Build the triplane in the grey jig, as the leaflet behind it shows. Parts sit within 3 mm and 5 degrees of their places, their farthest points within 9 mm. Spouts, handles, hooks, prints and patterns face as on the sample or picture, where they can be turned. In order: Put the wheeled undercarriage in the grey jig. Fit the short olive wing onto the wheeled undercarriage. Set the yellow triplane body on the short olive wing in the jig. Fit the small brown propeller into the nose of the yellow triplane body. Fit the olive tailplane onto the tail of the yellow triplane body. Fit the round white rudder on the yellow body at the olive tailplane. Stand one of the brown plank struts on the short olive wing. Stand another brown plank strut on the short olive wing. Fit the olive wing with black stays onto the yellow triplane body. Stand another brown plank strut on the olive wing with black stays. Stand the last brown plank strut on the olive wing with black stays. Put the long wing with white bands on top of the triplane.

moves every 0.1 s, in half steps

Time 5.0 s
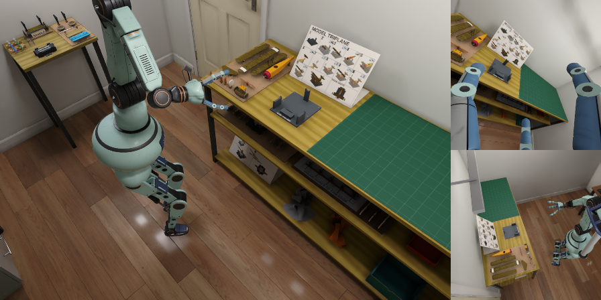C550 R485709505585522548552475419142t500418647i571541647m429541647e398631523

hold
E490502
E467506
E440510
E426512
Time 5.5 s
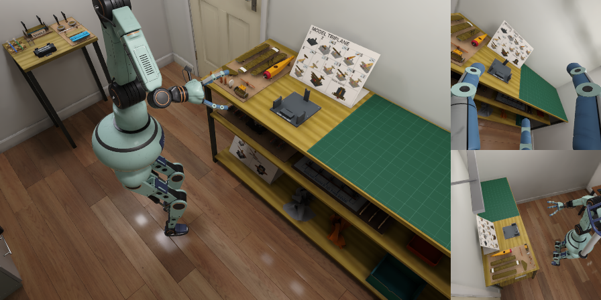C550 R485709505585522548552475419142t500418647i571541647m429541647e398631523

E434511
hold
hold
hold
hold
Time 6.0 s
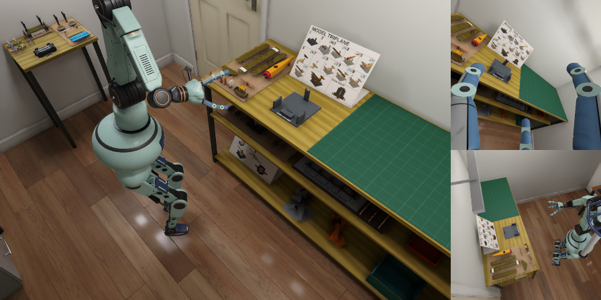C550 R485709505585522548552475419142t500418647i571541647m429541647e398631523

hold
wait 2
B502500502
B510501509
B523503519
B536505530
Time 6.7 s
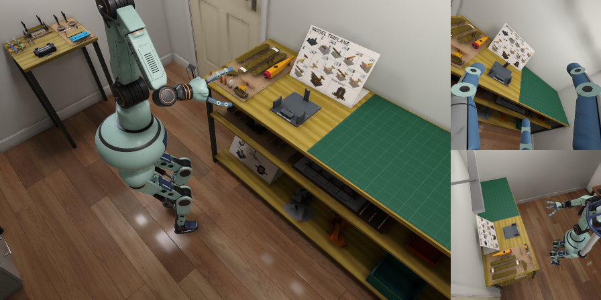C550 R491708511583522551555474421142t500418647i571541647m429541647e402631525

B547506539
B555507546
B560508551
B562509553
B560509551
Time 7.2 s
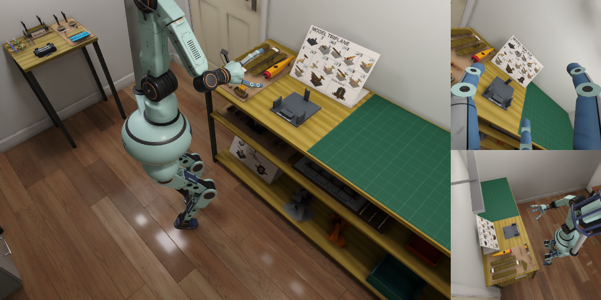C550 R522709540573523565569475432142t500418647i571541647m429541647e429631537

B554508546
B547507540
B537505532
B524503521
B511501510
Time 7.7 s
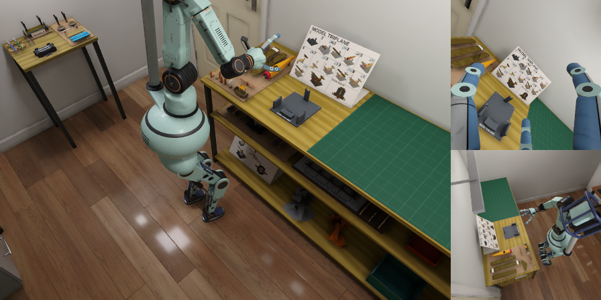C550 R538709562564523573576475441142t500418647i571541647m429541647e449631550

hold
hold
hold
hold
hold
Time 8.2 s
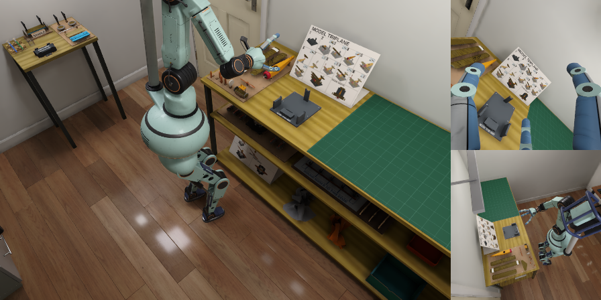C550 R538709562564522573577475441142t500418647i571541647m429541647e449631550

hold
hold
hold
hold
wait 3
R498508508496498500500t500508500i493496500m507496500
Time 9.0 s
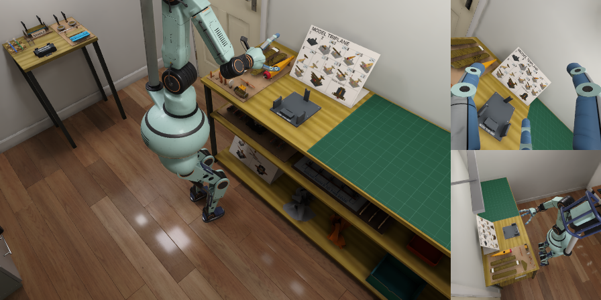C550 R538709563564523573577474441142t500419647i570541647m430541647e449631550

R496516516489494499500t500512500i490494500m510494500
R494524521483492498500t500511500i491495500m509495500
R494526526477488497500t500508499i491495499m509495499
R496528527472486497500t500506500i491495500m509495500
R496530527469482496500t500505500i491495500m509495500
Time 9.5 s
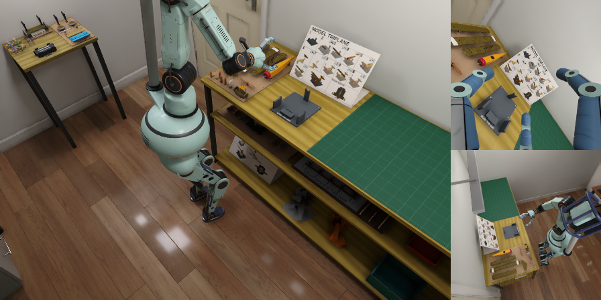C550 R536716569557536574581462456111t500435647i554531647m446531647e448631550

R495532524467480495500t500506500i490494500m510494500
R495530524466480496500t500507500i490494500m510494500
R494530526468480497500t500508500i490494500m510494500
R492530525468480497500t500508500i490494500m510494500
R491530522468480497500t500508500i490494500m510494500
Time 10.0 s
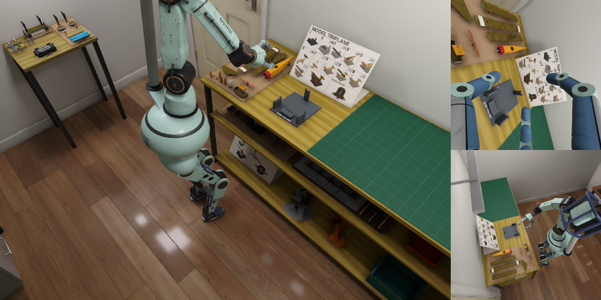C550 R534725576545556569585449486080t500446647i539523647m461523647e445630550

R490530524470478496500t500508500i489494500m511494500
R490530524470476498500t500508500i489494500m511494500
R488532523470476498500t500512500i491495500m509495500
R488532523471476499500t500512500i495497500m505497500
R486532524471476499500t500512500i497498500m503498500
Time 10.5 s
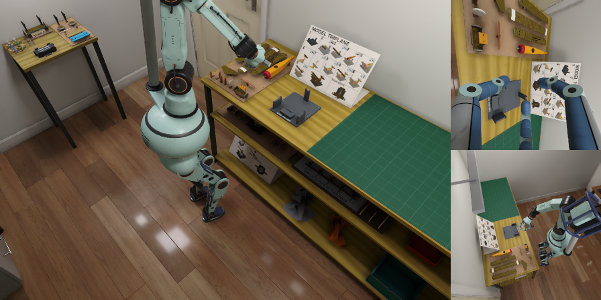C550 R531734582532574559583448519050t500463647i527515647m473515647e446630549

R486532524471476499500t500503499i495497498m505497498
R485532526473474500500t500511496i483490493m517490493
R483534525473474500500t500504499i496498499m504498499
R481536524473472500500t500513497i488493495m512493495
R481536524473472500500t500500502i509505503m491505503
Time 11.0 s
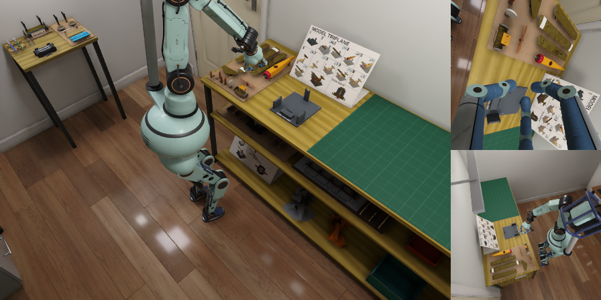C550 R526744589520587545574457551022t500476644i514508643m486508643e450631549

R481538524474474503500
R480540526474472503500
R479540525474472503500t500498501
R476542526474472503500i502501501m498501501
R474544525476472504500
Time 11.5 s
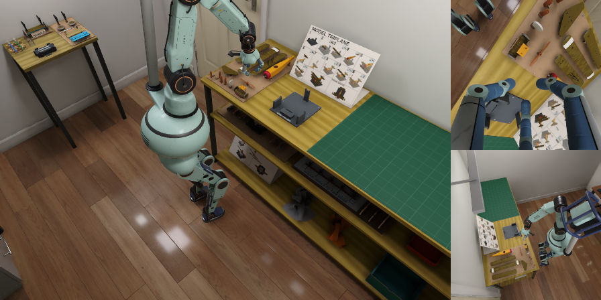C550 R520755596508596526558474577042t500471647i525514646m475514646e459632553

R476546526476472504500
R473552527476472504500
R471558528476470504500
R471564528477472502500
R472568524481478502500
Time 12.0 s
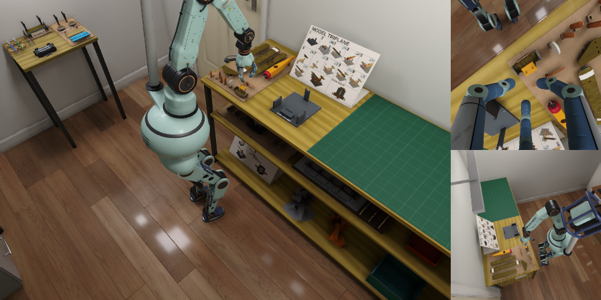C550 R512771603502600505536495593042t500471647i525515647m475515647e470638565

R478568518486484502500
R488552510493490501500
R496536503
R498518499
R498504499500500500500
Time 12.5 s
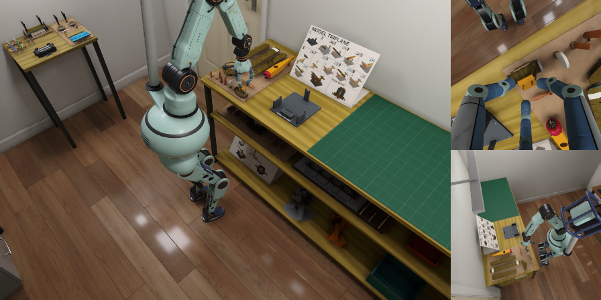C550 R509782604501600500531499595042t500471647i525515647m475515647e478644574

hold
hold
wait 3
R501510503501500498500
R499520506503500495500
R497528505
